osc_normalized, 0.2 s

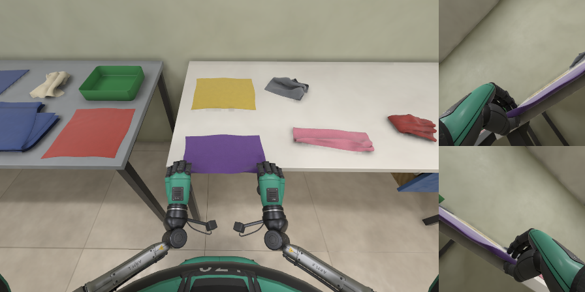R 423 -140 808, 86 0 -51, 51 0 86, 16, tips 15 31 124, 21 63 125, 4 60 125, -12 60 122, -28 63 110. L 428 109 808, 87 0 -50, -50 0 -87, 14, tips 15 -31 124, 21 -60 126, 4 -60 125, -13 -63 121, -28 -61 109. Base. Head 0 49. Camera 104 0 1359, 61 0 -79, 0 -100 0

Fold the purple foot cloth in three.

[-0.008, -0.001, 0.015, 0.000, 0.000, 0.000, 0.84, 0.001, 0.015, 0.000, 0.000, -0.020, 0.000, 0.000, -0.020, 0.000, 0.000, -0.020, 0.000, 0.000, -0.026, 0.000, -0.007, 0.001, 0.018, 0.000, 0.000, 0.000, 0.91, 0.001, -0.022, 0.000, 0.000, 0.023, 0.001, 0.000, 0.020, 0.000, 0.000, 0.016, 0.000, 0.000, 0.020, 0.000, 0.000, 0.000, 0.000, 0.000, 0.000]
